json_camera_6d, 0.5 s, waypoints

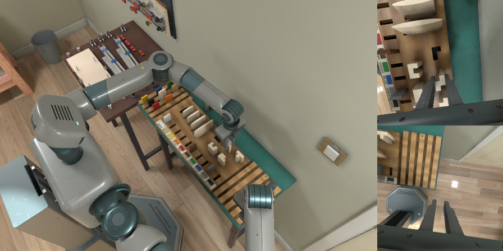R 206 333 998, 6 53 84, 59 66 -46, 21. L 181 83 1301, 6 54 84, 80 -53 28, 25. Base. Camera 1200, -6 -53 -84
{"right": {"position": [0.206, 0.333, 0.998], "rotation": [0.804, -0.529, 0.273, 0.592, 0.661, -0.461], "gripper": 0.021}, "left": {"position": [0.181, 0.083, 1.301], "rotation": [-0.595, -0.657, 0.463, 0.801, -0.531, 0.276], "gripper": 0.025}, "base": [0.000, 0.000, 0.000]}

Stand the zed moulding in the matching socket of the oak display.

{"right": {"position": [0.206, 0.333, 0.998], "rotation": [0.804, -0.529, 0.272, 0.591, 0.661, -0.462], "gripper": 0.021}, "left": {"position": [0.181, 0.091, 1.313], "rotation": [-0.595, -0.657, 0.463, 0.801, -0.532, 0.275], "gripper": 0.000}, "base": [0.000, 0.000, 0.000]}
